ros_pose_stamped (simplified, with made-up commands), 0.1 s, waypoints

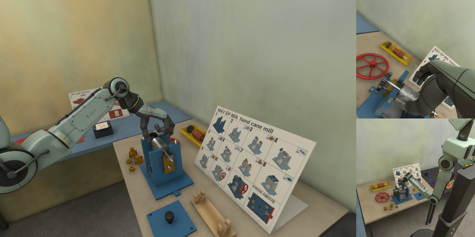R 528 123 200, 0 0 -100, 99 -12 0, 60, tips 20 17 148, 30 96 150, 8 95 150, -13 49 79. Base. Camera 261 -510 553, 47 79 -38, 83 -54 -10
pose: {position: {x: 0.5277, y: 0.1225, z: 0.2003}, orientation: {x: 0.748, y: 0.664, z: 0.000, w: 0.001}}
gripper: {position: 0.0598}
thumb: {thumb_x: 0.0195, thumb_y: 0.0167, thumb_z: 0.1484}
index: {index_x: 0.0302, index_y: 0.0958, index_z: 0.1501}
middle: {middle_x: 0.0078, middle_y: 0.0954, middle_z: 0.1501}
ring: {ring_x: -0.0133, ring_y: 0.0485, ring_z: 0.0793}
base: {forward: 0.0000, left: 0.0000, turn_left: 0.000}

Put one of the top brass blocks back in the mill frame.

pose: {position: {x: 0.5278, y: 0.1225, z: 0.2003}, orientation: {x: 0.749, y: 0.662, z: 0.002, w: 0.002}}
gripper: {position: 0.0665}
thumb: {thumb_x: 0.0195, thumb_y: -0.0005, thumb_z: 0.1499}
index: {index_x: 0.0252, index_y: 0.1146, index_z: 0.1512}
middle: {middle_x: 0.0068, middle_y: 0.0629, middle_z: 0.1240}
ring: {ring_x: -0.0133, ring_y: 0.0488, ring_z: 0.0786}
base: {forward: 0.0001, left: 0.0000, turn_left: 0.001}
